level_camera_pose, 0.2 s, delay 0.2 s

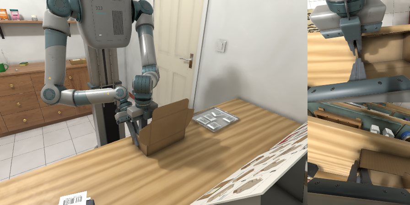R -60 538 639, 37 74 -56, 80 5 60, 10. L -38 491 618, 0 100 -1, 80 1 60, 0. Base. Camera 567, 1 45 89, 100 -2 0
R485635410537574444580505560010 L490623405500600499580501560000 B500500500

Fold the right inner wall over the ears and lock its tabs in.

R485637410535575443579508560030 L491630405500600499580501560000
